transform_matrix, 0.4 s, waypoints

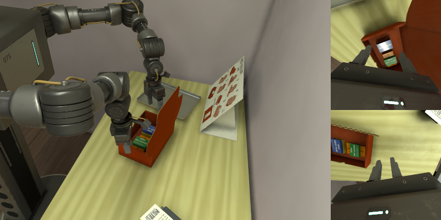R 505 -74 200, 13 5 -99, 14 -99 -3, 25. L 561 229 163, 11 -7 -99, 64 -76 12, 78. Base. Camera 661 -691 917, -4 77 -64, 99 12 8
right matrix: 0.982 0.139 0.126 0.505 0.133 -0.990 0.052 -0.074 0.132 -0.034 -0.991 0.200; gripper: 0.025
left matrix: 0.760 0.641 0.106 0.561 0.649 -0.758 -0.067 0.229 0.038 0.120 -0.992 0.163; gripper: 0.078
base: 0.000 0.000 0.000

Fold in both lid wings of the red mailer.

right matrix: 0.892 0.440 0.109 0.531 0.435 -0.898 0.068 -0.068 0.127 -0.013 -0.992 0.234
left matrix: 0.984 -0.024 0.175 0.593 0.000 -0.991 -0.133 0.256 0.177 0.131 -0.975 0.224; gripper: 0.074
